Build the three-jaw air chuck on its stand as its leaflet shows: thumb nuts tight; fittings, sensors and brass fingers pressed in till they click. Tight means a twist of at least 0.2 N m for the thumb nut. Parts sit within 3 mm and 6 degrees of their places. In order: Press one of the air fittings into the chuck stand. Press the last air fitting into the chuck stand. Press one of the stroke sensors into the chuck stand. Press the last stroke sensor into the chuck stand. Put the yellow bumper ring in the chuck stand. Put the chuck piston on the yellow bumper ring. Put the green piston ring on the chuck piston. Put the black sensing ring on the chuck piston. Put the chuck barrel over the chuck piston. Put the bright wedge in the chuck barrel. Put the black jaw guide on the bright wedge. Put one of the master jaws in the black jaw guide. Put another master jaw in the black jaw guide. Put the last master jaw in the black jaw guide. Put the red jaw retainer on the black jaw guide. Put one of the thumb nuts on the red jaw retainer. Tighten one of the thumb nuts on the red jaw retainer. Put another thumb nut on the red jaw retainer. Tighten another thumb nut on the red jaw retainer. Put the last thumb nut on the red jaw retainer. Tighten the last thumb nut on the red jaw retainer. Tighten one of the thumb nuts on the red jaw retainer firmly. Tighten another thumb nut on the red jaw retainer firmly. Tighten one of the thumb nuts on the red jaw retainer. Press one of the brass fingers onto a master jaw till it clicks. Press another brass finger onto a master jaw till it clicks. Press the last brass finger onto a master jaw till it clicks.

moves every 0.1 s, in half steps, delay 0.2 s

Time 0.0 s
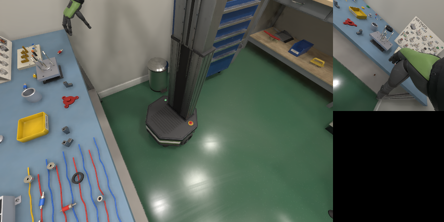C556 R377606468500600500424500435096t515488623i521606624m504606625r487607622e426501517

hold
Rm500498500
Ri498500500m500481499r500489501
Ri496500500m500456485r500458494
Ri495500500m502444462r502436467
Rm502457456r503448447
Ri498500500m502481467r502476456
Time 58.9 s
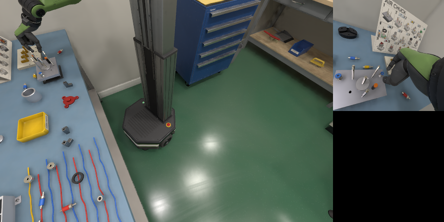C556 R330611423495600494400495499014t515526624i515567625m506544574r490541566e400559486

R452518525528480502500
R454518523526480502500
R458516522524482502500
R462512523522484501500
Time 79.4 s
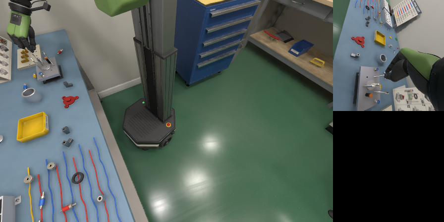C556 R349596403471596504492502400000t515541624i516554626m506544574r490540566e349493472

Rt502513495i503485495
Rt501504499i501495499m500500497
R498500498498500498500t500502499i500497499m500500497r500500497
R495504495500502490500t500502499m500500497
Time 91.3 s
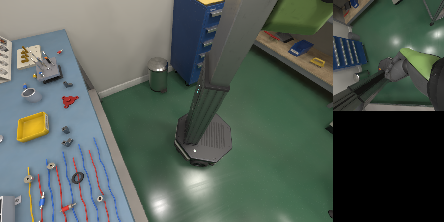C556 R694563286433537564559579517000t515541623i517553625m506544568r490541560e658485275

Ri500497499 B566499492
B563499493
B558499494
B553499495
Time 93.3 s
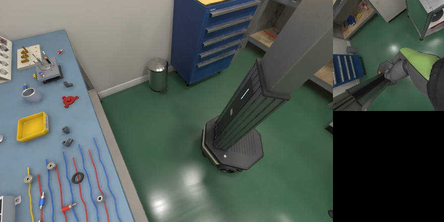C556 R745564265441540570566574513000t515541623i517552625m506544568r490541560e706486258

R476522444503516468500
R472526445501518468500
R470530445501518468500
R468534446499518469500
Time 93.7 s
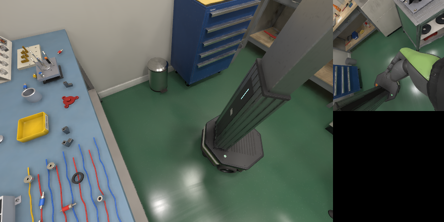C556 R740569252463551578584554505000t515541623i517552625m506544568r490541560e688493248

R465538448499518469500
R465542452496520471500
R462546456496522471500
R460552459496522471500
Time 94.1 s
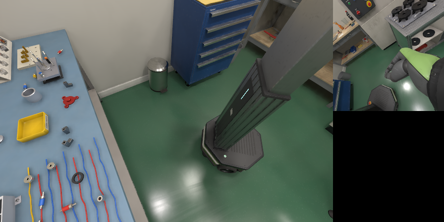C556 R734576242483557580593536494000t515541623i517552625m506544568r490541560e676501243

R459558463494524473500
R458564467494526475500
R458568473493526477500
R456576481493526477500
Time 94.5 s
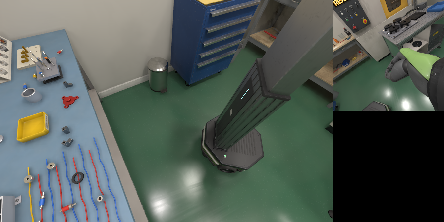C556 R726590232512561579596514474000t515541623i517552625m506544568r490541560e656518242

R457584487493528479500
R458592496493530481500
R459596506495530483500
R463600517494530485500
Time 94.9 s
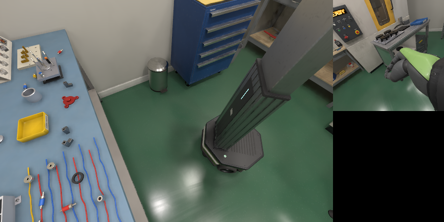C556 R718607229538560571589497455000t515541623i517552625m506544568r490541560e641536248

R470600526496530489500
R476600535497528493500
R481596542497526495500
R487586547499522496500
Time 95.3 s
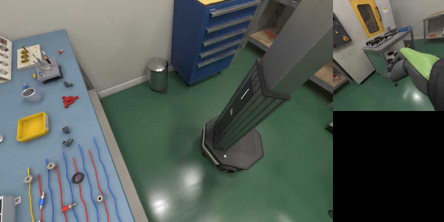C556 R712626233555558560578489439000t515541623i517552625m506544568r490541560e633552256

R491576545500518498500
R496564542500516500500
R498552538500512500500
R499540532500508500500
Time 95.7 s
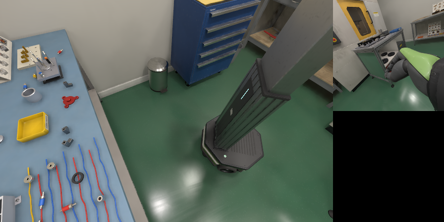C556 R710645243566557549567487427000t515541623i517552625m506544568r490541560e629570272

R500528526500506500500
R500516514500504502500
hold
hold
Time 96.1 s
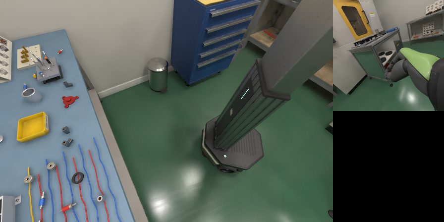C556 R710651248568556546563487423000t515541623i517552625m506544568r490541560e629575277

hold
hold
hold
hold
R500498500
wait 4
R500506500
R500512500e500514500
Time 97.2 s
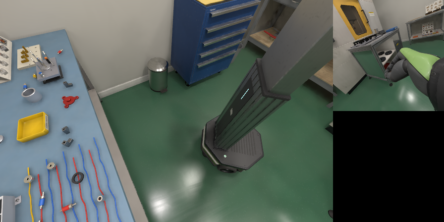C556 R710651248568557546563487423000t515541623i517552625m506544568r490541560e628575277

R500520502e498522498
R500528500e498528498
R500532500e500534498
R500538500e500538500
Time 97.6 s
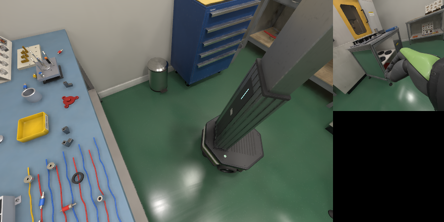C556 R710654248568557546563487423000t515541623i517552625m506544568r490541560e628577278

R502544500e502544502
R502550500e503550505
R500554500e503552505
R500552500e503550505
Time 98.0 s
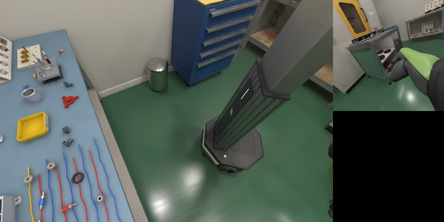C556 R710663248568557546563487423000t515541623i517552625m506544568r490541560e629586278

R500550500502498500500e502548502
R502548498e502546500
R502546498e500546500
R502548498e502546500
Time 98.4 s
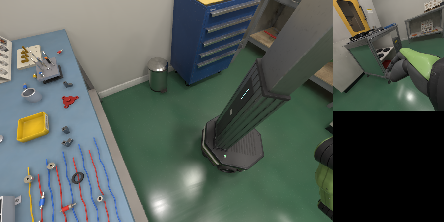C556 R710674248569557545562487423000t515541623i517552625m506544568r490541560e629596278

R500548500e500546500
R500548500e500546502
R500548500e500546500
R502548498e502546500
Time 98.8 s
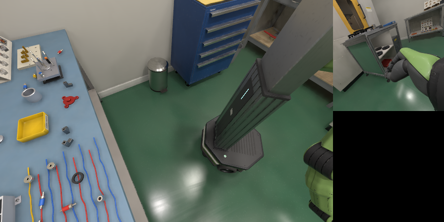C556 R710684248569557545562487423000t515541623i517552625m506544568r490541560e629606278

R502548498e502546500
R500548500t500502499e502546502
R500550500e502548502
R500546500e500546500
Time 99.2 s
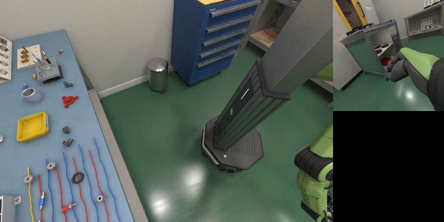C556 R710694248569557545562487423000t515541623i517552625m506544568r490541560e629616278

R502546498e500546500
R502548498e502546500
R500550500e502548502
R500550500e502548502
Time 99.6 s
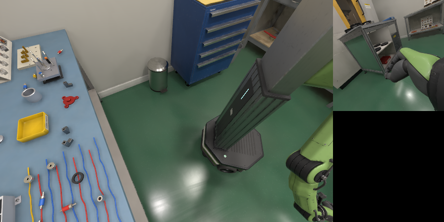C556 R710705248569557545562487423000t515540623i517552625m506544568r490541560e629629278

R500550500e502548502
R502548498e502546502
R502548498t500503499e502546500
R502546498e500546500
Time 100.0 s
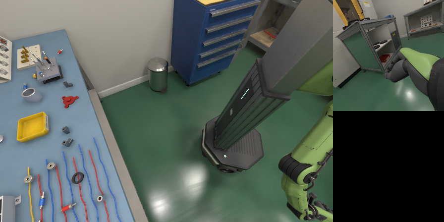C556 R710715248569557545562487423000t515540623i517552625m506544568r490541560e629639279

R500546500e500544500
R500548500e500546502
R500550500e502548502
R502550500e502548502
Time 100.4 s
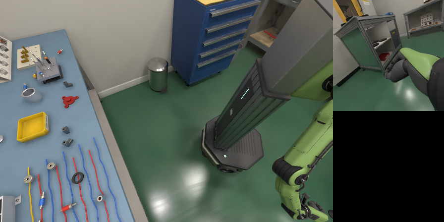C556 R710724248569557545562487423000t514541623i517552625m506544568r490541560e629646278

R502548500e502546500
R502548498e502546500
R500546498e500546500
R500546498e500546500
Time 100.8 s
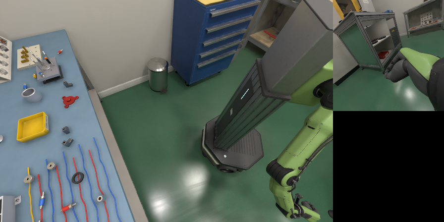C556 R710735248569557545562487423000t514541623i517552625m506544568r490541560e629659278

R500546500e500546500
R500546500e500544500
R500540500e498542498
R500532500i500497499e497534495
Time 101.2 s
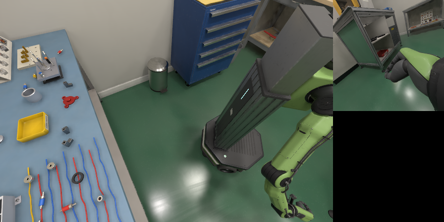C556 R710744248569557545562487423000t514541623i517552625m506544568r490541560e629666278

R500526500e498526498
R500518500e500520500
R500512500e500512500
hold
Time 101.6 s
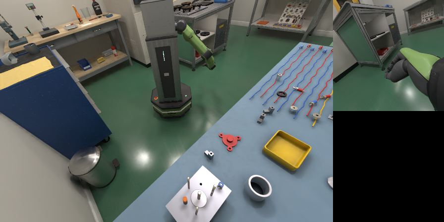C546 R589738665441557557562487577000t514541623i517552625m506544568r490541560e577661580

hold
Rt501504499
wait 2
R498502499
R498508499
R500516500e500516500
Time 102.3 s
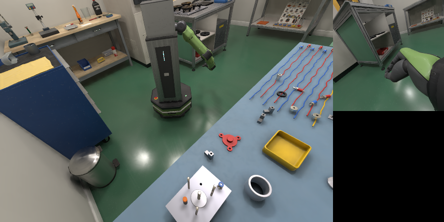C546 R589739665441557557562487577000t515541623i517552625m506544568r490541560e577663580

R500524500e500524500
R500530500e499532502
R500540500e497540501
R499548502e497548501
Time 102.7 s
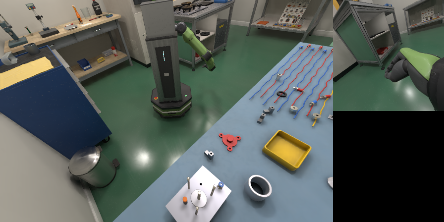C546 R589742665441557557562487577000t515541623i517552625m506544568r490541560e577666580

R501554503t501503499e495552502
R502556501e492554504
R500554500e495552502
R499550502e497548501
